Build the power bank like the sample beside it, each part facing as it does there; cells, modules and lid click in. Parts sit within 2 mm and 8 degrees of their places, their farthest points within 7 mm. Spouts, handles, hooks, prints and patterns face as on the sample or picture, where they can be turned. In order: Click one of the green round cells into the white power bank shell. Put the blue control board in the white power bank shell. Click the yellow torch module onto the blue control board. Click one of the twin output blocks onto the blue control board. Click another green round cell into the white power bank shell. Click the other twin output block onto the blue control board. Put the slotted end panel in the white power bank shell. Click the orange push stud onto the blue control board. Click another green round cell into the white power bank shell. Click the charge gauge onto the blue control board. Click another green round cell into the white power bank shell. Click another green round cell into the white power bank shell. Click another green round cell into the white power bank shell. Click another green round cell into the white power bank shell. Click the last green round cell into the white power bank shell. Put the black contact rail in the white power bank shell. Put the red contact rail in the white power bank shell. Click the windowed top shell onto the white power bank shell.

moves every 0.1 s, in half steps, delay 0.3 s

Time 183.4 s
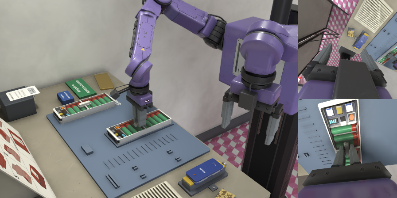C531 R492664489500600500444500583017e508571562 L555609399500600500421500561094e638561413

R503444502
R509432509
R520426520
R533424533
R543430543
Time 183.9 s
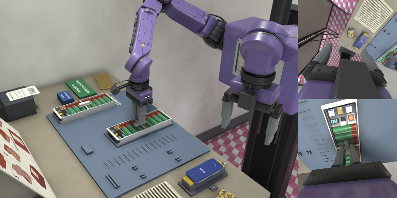C531 R492657490500600500444500583017e510568565 L555609399500600500421500561094e638561413

R546440545
R538458537
R526476526
R513490512
hold
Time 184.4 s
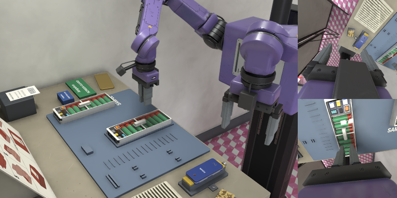C531 R498644496500600500444500583017e514563574 L555609400500600500421500561094e638561413

hold
R500500500
hold
hold
hold
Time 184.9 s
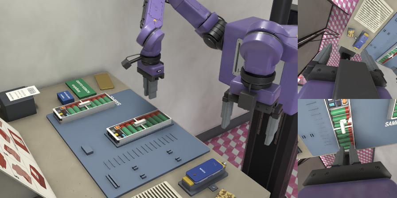C531 R502641499500600500444500583017e516561578 L555609399500600500421500561094e638561413

hold
hold
hold
hold
hold
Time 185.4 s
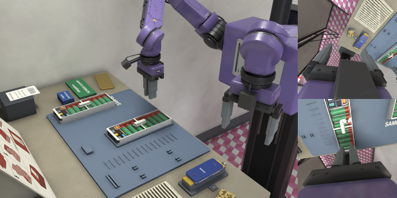C531 R502641499500600500444500583017e516561577 L555609400500600500421500561094e638561413

done
